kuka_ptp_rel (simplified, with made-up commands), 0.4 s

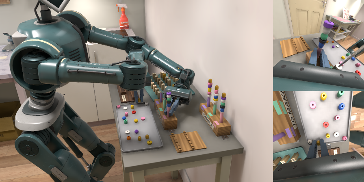R joints 84 5 -99 98 -98 81 -10, 357 62 844, 0 1 -100, -97 -25 0, 13. L joints 71 7 -96 43 -23 74 -105, 485 -88 865, -44 -83 -34, -88 47 0, 11. Torso joints 363. Base. Camera 423 -1051 1478, -6 88 -47, 100 4 -6

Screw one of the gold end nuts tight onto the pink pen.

R: PTP_REL {A1 5.04, A2 8.31, A3 3.23, A4 4.59, A5 5.09, A6 3.40, A7 -17.46}
R: GRIP(7.2)
L: GRIP(0.4)
